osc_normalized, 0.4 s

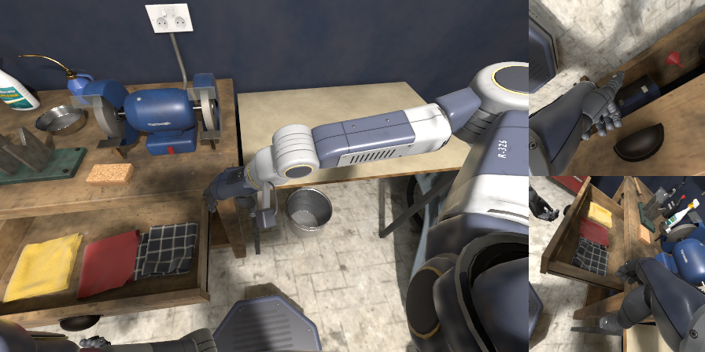R 347 31 955, 2 3 -100, 30 95 4, 80, tips 15 0 125, 21 94 125, 4 94 126, -12 94 122, -28 96 107. L 166 435 720, 100 9 1, -1 0 100, 0, tips 64 -96 80, 20 -33 103, 5 -35 101, -8 -31 95, -22 -29 72. Base. Head -8 53. Camera 105 -10 1399, 59 -8 -80, -14 -99 0

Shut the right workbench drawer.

[-0.081, -0.406, 0.068, 0.077, -0.042, -0.316, -0.66, 0.000, 0.000, 0.000, 0.000, 0.000, 0.000, 0.000, 0.000, 0.000, 0.000, 0.000, 0.000, 0.000, 0.000, 0.000, 0.019, -0.003, 0.006, 0.000, 0.000, 0.000, 1.00, 0.000, 0.000, 0.000, 0.000, 0.000, 0.000, 0.000, 0.000, 0.000, 0.000, 0.000, 0.000, 0.000, 0.000, 0.000, 0.000, 0.000, 0.000, 0.000, 0.000]
